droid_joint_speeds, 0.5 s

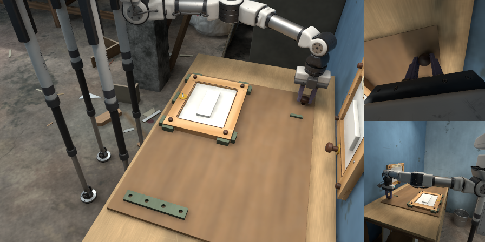R joints -4 92 99 46 82 85 -119, 892 -224 877, 0 0 -100, 98 -22 0, 28. Torso joints 635. Base. Camera 537 -1155 1594, -8 73 -68, 100 10 -2

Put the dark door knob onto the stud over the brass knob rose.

[-0.13, 0.17, -0.07, 0.29, -0.07, 0.12, -0.10, 0.85, 0.000, 0.000, 0.000, 0.000]
